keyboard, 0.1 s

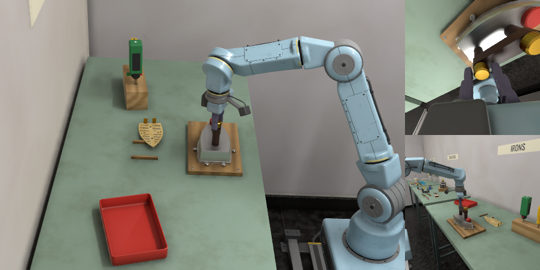R 101 1026 1567, 0 100 0, 39 -1 92, 31. Base. Camera 1165, 3 56 83, 100 -6 0

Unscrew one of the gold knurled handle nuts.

> a2 w2 e12
